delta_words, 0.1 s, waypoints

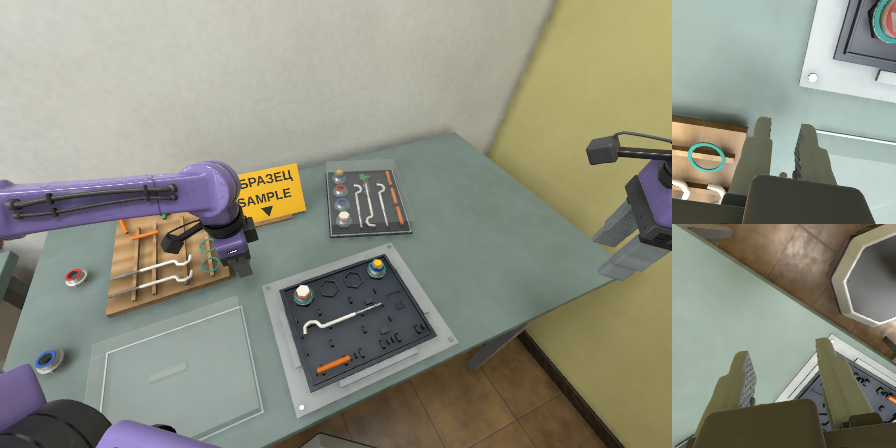R 377 323 237, 0 100 0, -41 0 -91, 50. L -190 501 336, 1 100 0, 37 0 -93, 22. Base. Camera 1433, 0 74 67, 100 0 0

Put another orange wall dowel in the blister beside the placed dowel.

R right 0 tipaway 0 L left 78 down 1 away 34 tipaway 0 B500500500
